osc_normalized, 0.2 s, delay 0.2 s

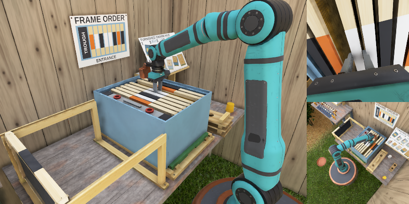R 652 -236 277, 0 0 -100, 13 99 0, 29. Base. Camera 95 644 716, 50 -75 -44, -83 -55 -1

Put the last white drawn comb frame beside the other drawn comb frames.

[-0.005, -0.025, 0.075, 0.000, 0.000, 0.000, 0.46, 0.000, 0.000, 0.000]
